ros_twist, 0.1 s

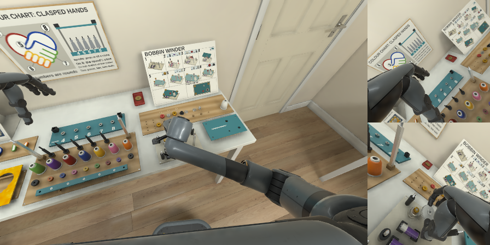R 510 21 52, 0 0 -100, 97 23 0, 18, tips 17 22 108, 26 69 108, 6 45 64, -14 42 56. L 480 400 324, 0 1 -100, -100 -1 0, 96, tips 17 13 122, 29 -106 123, 6 -107 125, -18 -107 121. Base. Head -5 52. Camera 125 -6 644, 61 -5 -79, -9 -100 0

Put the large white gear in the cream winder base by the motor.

right_twist: {linear: {x: -0.001, y: 0.002, z: -0.030}, angular: {x: 0.00, y: 0.00, z: 0.00}}
right_gripper: {position: 0.003}
right_thumb: {thumb_x: 0.000, thumb_y: 0.000, thumb_z: 0.000}
right_index: {index_x: 0.000, index_y: 0.000, index_z: 0.000}
right_middle: {middle_x: 0.000, middle_y: 0.000, middle_z: 0.000}
right_ring: {ring_x: 0.000, ring_y: 0.000, ring_z: 0.000}
left_twist: {linear: {x: 0.000, y: 0.000, z: 0.000}, angular: {x: 0.00, y: 0.00, z: 0.00}}
left_gripper: {position: 0.096}
left_thumb: {thumb_x: 0.000, thumb_y: 0.000, thumb_z: 0.000}
left_index: {index_x: 0.000, index_y: 0.000, index_z: 0.000}
left_middle: {middle_x: 0.000, middle_y: 0.000, middle_z: 0.000}
left_ring: {ring_x: 0.000, ring_y: 0.000, ring_z: 0.000}
cmd_vel: {linear: {x: 0.000, y: 0.000}, angular: {z: 0.00}}
head: {pan: 0.00, tilt: 0.00}
